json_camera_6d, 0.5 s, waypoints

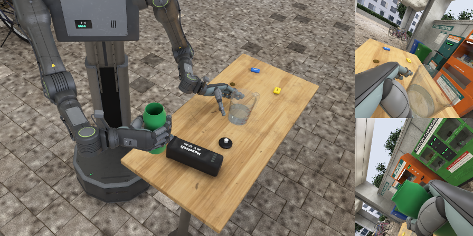R -47 -4 986, 60 -54 59, 79 47 -39, 19, tips 18 34 145, 25 75 147, 5 67 148, -15 74 143, -34 104 129. L 272 -66 1453, 67 74 -2, -61 54 -58, 114, tips 5 24 141, 26 -133 145, 5 -141 146, -16 -139 140, -36 -131 117. Camera 1042, 6 -70 -71
{"right": {"position": [-0.047, -0.004, 0.986], "rotation": [0.069, -0.703, -0.708, 0.794, 0.469, -0.388], "gripper": 0.019, "thumb": [0.018, 0.034, 0.145], "index": [0.025, 0.075, 0.147], "middle": [0.005, 0.067, 0.148], "ring": [-0.015, 0.074, 0.143], "little": [-0.034, 0.104, 0.129]}, "left": {"position": [0.272, -0.066, 1.453], "rotation": [0.423, -0.397, -0.814, -0.612, 0.538, -0.580], "gripper": 0.114, "thumb": [0.005, 0.024, 0.141], "index": [0.026, -0.133, 0.145], "middle": [0.005, -0.141, 0.146], "ring": [-0.016, -0.139, 0.140], "little": [-0.036, -0.131, 0.117]}}

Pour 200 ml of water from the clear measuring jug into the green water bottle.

{"right": {"position": [-0.047, -0.004, 0.986], "rotation": [0.074, -0.712, -0.699, 0.792, 0.468, -0.392], "gripper": 0.004, "thumb": [0.020, 0.071, 0.132], "index": [0.025, 0.062, 0.144], "middle": [0.006, 0.059, 0.144], "ring": [-0.014, 0.068, 0.141], "little": [-0.033, 0.103, 0.130]}, "left": {"position": [0.296, -0.051, 1.443], "rotation": [0.425, -0.395, -0.815, -0.612, 0.538, -0.580], "gripper": 0.114, "thumb": [0.006, 0.024, 0.141], "index": [0.026, -0.138, 0.143], "middle": [0.005, -0.141, 0.147], "ring": [-0.016, -0.139, 0.141], "little": [-0.036, -0.131, 0.118]}}
